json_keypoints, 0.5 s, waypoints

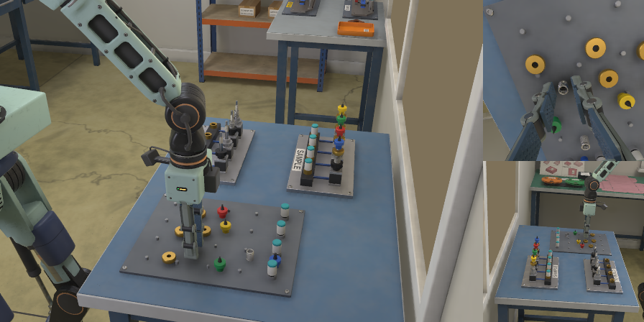R 530 -26 23, 1 0 -100, -13 99 0, 26. Base. Camera 863 -750 673, -27 82 -51, 95 31 0
{"arm": {"points": [529.2, -25.9, 143.2, 532.7, -48.8, 23.2, 526.9, -3.5, 23.1]}, "base": [0.0, 0.0, 0.000]}

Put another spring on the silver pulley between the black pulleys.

{"arm": {"points": [529.2, -26.0, 143.2, 531.7, -40.9, 23.2, 527.9, -11.4, 23.2]}, "base": [-0.2, 0.0, 0.000]}
